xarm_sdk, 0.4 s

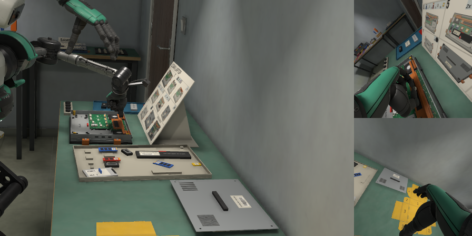R 438 -196 444, 0 0 -100, 100 0 0, 96, tips 15 -12 123, 21 106 124, 4 106 125, -13 107 122, -28 104 102. L 399 540 59, 1 -1 -100, 30 -95 1, 1, tips 18 -34 106, 19 -57 108, 7 -44 64, -10 -42 57, -22 -41 52. Base. Camera 729 -1482 658, -4 96 -27, 99 7 8
right.set_servo_cartesian([438.0, -195.5, 443.7, -180.0, 0.1, 90.0])
right.set_gripper_position(850)
right.move_thumb(15.0, -12.0, 123.1)
right.move_index(21.1, 105.6, 124.2)
right.move_middle(3.9, 106.3, 125.3)
right.move_ring(-12.5, 106.7, 121.6)
right.move_little(-28.1, 104.4, 102.2)
left.set_servo_cartesian([398.8, 540.0, 58.9, 179.6, -0.2, 17.5])
left.set_gripper_position(12)
left.move_thumb(18.0, -34.4, 105.8)
left.move_index(18.9, -57.2, 107.8)
left.move_middle(6.5, -44.2, 64.2)
left.move_ring(-9.7, -42.1, 57.2)
left.move_little(-21.8, -40.9, 51.8)
base.move(0.0, 0.0, 0.0)

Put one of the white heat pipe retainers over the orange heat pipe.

right.set_servo_cartesian([437.9, -195.4, 443.7, -180.0, 0.1, 90.0])
left.set_servo_cartesian([364.7, 594.4, 44.5, 179.8, -0.1, 34.4])
left.set_gripper_position(0)
left.move_thumb(18.2, -36.9, 104.4)
left.move_index(19.5, -53.6, 106.2)
left.move_middle(6.5, -44.3, 64.9)
left.move_ring(-9.8, -42.2, 57.1)
left.move_little(-21.5, -40.9, 51.8)
base.move(0.0, 0.1, 0.0)
